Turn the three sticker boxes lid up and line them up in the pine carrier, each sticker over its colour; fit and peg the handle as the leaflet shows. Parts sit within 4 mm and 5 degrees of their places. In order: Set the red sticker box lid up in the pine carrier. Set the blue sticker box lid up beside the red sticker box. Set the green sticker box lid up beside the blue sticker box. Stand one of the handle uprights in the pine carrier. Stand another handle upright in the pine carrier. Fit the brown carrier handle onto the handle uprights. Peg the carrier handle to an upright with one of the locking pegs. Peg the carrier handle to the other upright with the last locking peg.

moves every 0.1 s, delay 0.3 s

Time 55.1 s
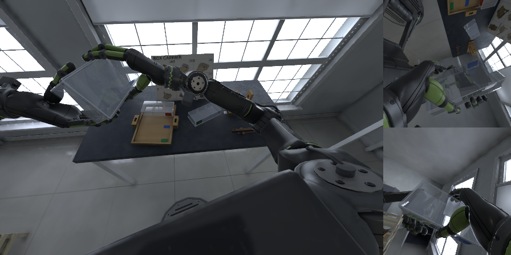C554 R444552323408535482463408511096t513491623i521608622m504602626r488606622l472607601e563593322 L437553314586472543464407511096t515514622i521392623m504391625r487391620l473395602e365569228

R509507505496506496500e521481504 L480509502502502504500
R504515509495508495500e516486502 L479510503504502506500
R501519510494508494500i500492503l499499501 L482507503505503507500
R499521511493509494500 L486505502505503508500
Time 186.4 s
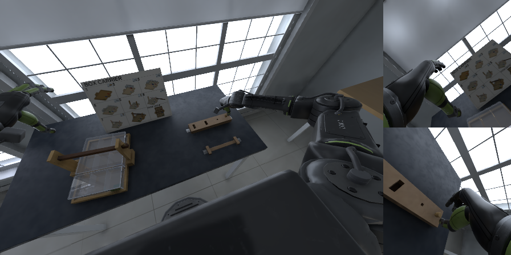C554 R550648388529595511465500594022t515521624i515572625m507544574r490540566l478539560e597572313 L380579323492582557511557419096t515520618i521386620m504386621r487385617l472388597e364559203

R501506499
hold
hold
hold
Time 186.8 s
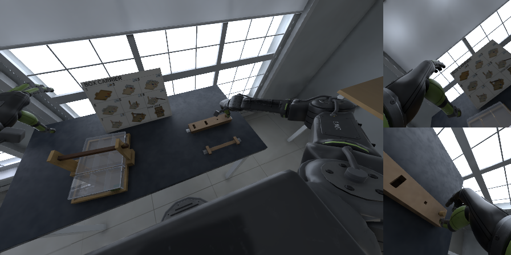C554 R550653389529595510466500594022t515521624i515572625m507544574r490540566l478539560e596574313 L380579323492582557511557419096t515520618i521386620m504386621r487385617l472388597e364559203

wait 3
R502502500t500506500i500495500
R503504500
R503505499t500505500i500495500
R502503499t500504500i500495500
Rt500504500i500495500
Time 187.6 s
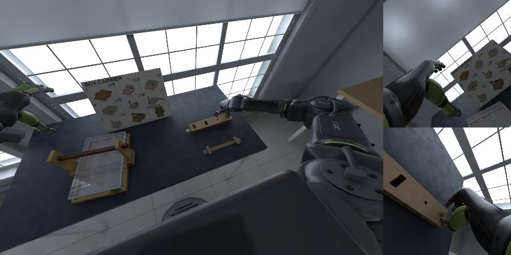C554 R551654389529595511466500594018t515524624i515570626m507544574r490540566l478539560e595575313 L380579323492582557511557419096t515520618i521386620m504386621r487385617l472388597e364559203

Rt500504500i500494500
Rt500504500i500494500
Rt500504500i501494500
Rt500504500i501494500
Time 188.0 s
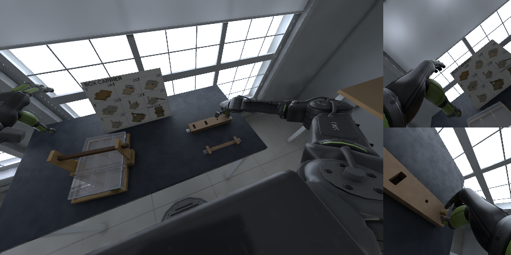C554 R551655389529595511466500594009t515530624i515564626m507544574r490540566l478539560e595575313 L380579323492582557511557419096t515520618i521386620m504386621r487385617l472388597e364559203

Rt500503499i501496499
Rt500506498i500494497m500500497r500501498l501500498
Rr500500497
Rt501508498i501492498m500500497r500500497l501500497
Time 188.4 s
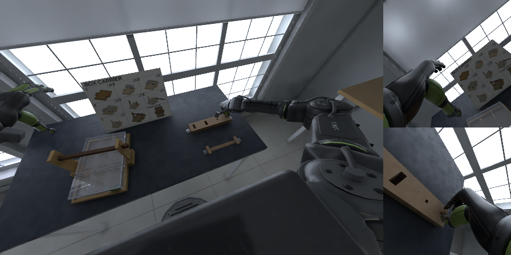C554 R551655389529595511466500594005t515532625i516559626m507544574r490540566l478539560e595575313 L380579323492582557511557419096t515520618i521386620m504386621r487385617l472388597e364559203

Rm500500497r500500497
Rm500500497r500500497l500500498
hold
Ri501493498m500500497r500501498l500501498
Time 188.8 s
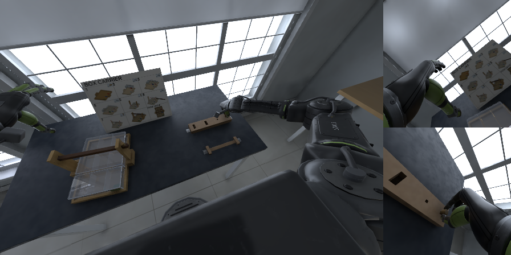C554 R551655389529595511466500594004t515532624i516559626m507544570r490540563l479539557e595575313 L380579323492582557511557419096t515520618i521386620m504386621r487385617l472388597e364559203

R501494499
R501488499
R500482499r500501499l500500499
R499478499
R496472500500502500500
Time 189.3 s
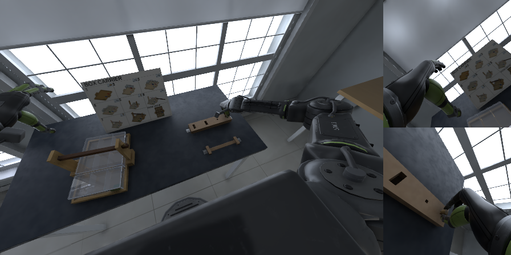C554 R552654389529595511466500594004t515532624i516559626m507544567r490541560l479540554e596574313 L380579323492582557511557419096t515520618i521386620m504386621r487385617l472388597e364559203

R492467501500504500500
R483461503500506500500e493488509
R477456503500509500500
R474453503499511499500
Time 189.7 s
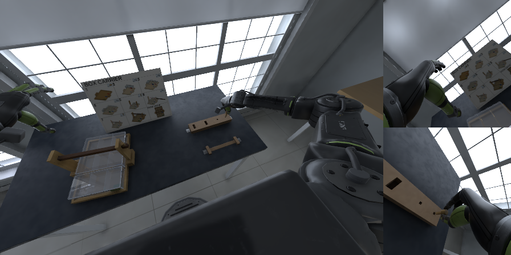C554 R550644389529595510467500595004t515532624i516558626m507544566r490541559l478540554e597571313 L380579323492582557511557419096t515520618i521386620m504386621r487385617l472388597e364559203

R473453503499511499500
R474453504500511500500
R475454504500511500500e473486519
R474454504500510500500e472483518
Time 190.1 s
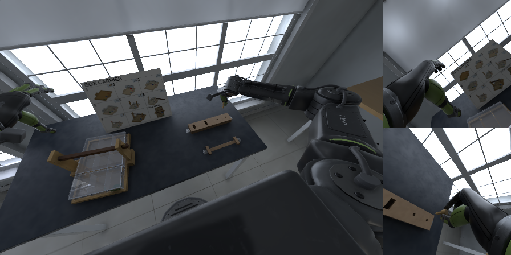C554 R540626390530595506481500598004t515532624i516558626m507544566r490541559l478540554e590566319 L380579323492582557511557419096t515520618i521386620m504386621r487385617l472388597e364559203

R475455503500510500500
R479462502500509500500
R485471502500506499500
R493484501500503499500
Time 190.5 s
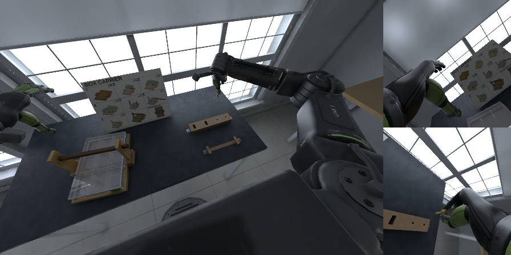C554 R531608392530595502494500600004t515532624i516558626m507544566r490541559l478540554e582562325 L380579323492582557511557419096t515520618i521386620m504386621r487385617l472388597e365559203

R498494499500501500500
hold
hold
hold
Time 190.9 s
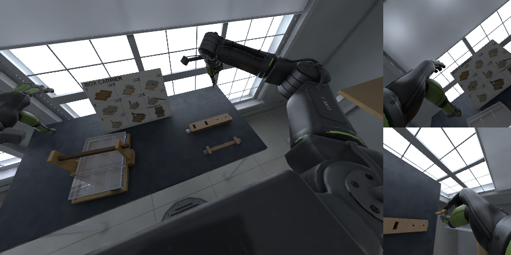C554 R524596393531595499504500600004t515532624i516558626m507544566r490541559l478540554e574557329 L380579323492582557511557419096t515520618i521386620m504386621r487385617l472388597e365559203

hold
R501500500
R502500500
hold
hold
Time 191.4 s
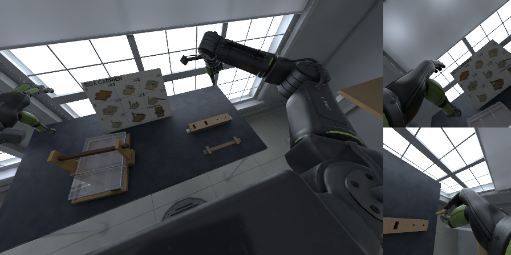C554 R524596393531595499504500600004t515532624i516558626m507544566r490541559l478540554e573557329 L380579323492582557511557419096t515520618i521386620m504386621r487385617l472388597e365559203

hold
B500501500
B499505501
B499511503
B498517504
